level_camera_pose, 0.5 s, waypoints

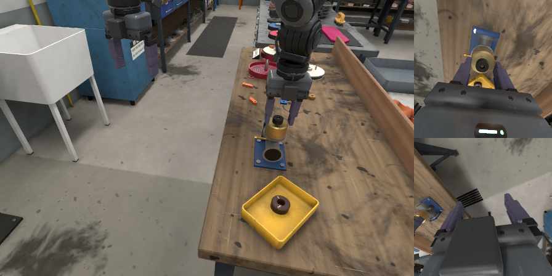R -174 234 570, 0 100 0, -90 0 43, 94. L 196 349 516, 0 100 0, 99 0 -14, 50. Base. Camera 483, 1 63 78, 100 -1 0
R456559392500600500410500543094 L549587379500600500599500486050 B500500500

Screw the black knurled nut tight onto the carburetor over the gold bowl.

L549581380500600500599500486080
